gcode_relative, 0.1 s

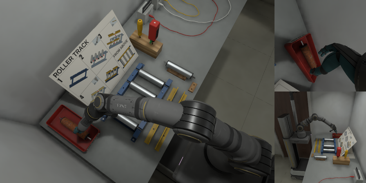R 625 213 112, 52 1 -85, -1 100 1, 56, tips 13 5 105, 20 73 105, 6 73 105. Base. Camera 356 176 813, 19 -30 -94, -84 -54 0

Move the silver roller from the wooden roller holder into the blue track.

G91 G1 X-11.0 Y-20.3 Z0.1 A0.0 B0.3 C0.0 S55.9
